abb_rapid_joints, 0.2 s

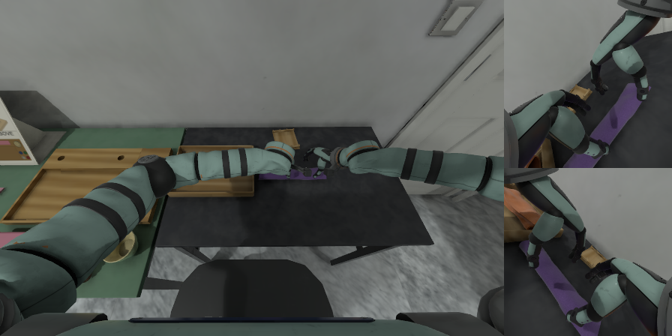R joints 58 70 -78 110 51 -37 75, 486 -212 851, -2 21 -98, 96 27 4, 60, tips 13 3 104, 18 76 105, 3 75 105. L joints 67 11 -72 81 47 -75 101, 485 -137 852, -2 -21 -98, -97 24 -3, 60, tips 13 -3 104, 18 -76 106, 3 -76 105. Torso joints 269. Base. Head 0 50. Camera 120 -2 1385, 56 0 -83, 0 -100 0
T_ROB_R: MoveAbsJ [58.3,70.3,-78.4,109.7,50.7,-36.9,74.9], vmax, fine, tool0;
T_ROB_R: g_MoveTo 60.0;
T_ROB_R: Set_thumb [12.9,2.9,104.5];
T_ROB_R: Set_index [17.6,75.5,105.4];
T_ROB_R: Set_middle [3.2,75.3,105.4];
T_ROB_L: MoveAbsJ [67.2,11.3,-72.3,81.2,47.2,-75.2,100.6], vmax, fine, tool0;
T_ROB_L: g_MoveTo 60.4;
T_ROB_L: Set_thumb [12.7,-2.8,104.5];
T_ROB_L: Set_index [18.1,-76.0,105.7];
T_ROB_L: Set_middle [3.1,-75.6,105.4];
Set_torso [269.2];
Set_base [0.0,0.0,0.0];
Set_head [-0.1,50.1];

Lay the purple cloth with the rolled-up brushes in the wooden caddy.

T_ROB_R: MoveAbsJ [57.7,69.9,-78.6,108.3,50.4,-35.5,73.9], vmax, fine, tool0;
T_ROB_R: g_MoveTo 59.9;
T_ROB_R: Set_thumb [13.0,3.5,104.4];
T_ROB_R: Set_index [17.6,75.0,105.6];
T_ROB_R: Set_middle [3.0,75.5,105.3];
T_ROB_L: MoveAbsJ [67.0,10.1,-72.7,78.8,46.3,-73.5,99.9], vmax, fine, tool0;
T_ROB_L: g_MoveTo 60.5;
T_ROB_L: Set_thumb [12.9,-2.6,103.9];
T_ROB_L: Set_index [17.8,-76.1,105.0];
T_ROB_L: Set_middle [3.2,-75.8,105.4];
Set_base [0.0,0.1,0.0];
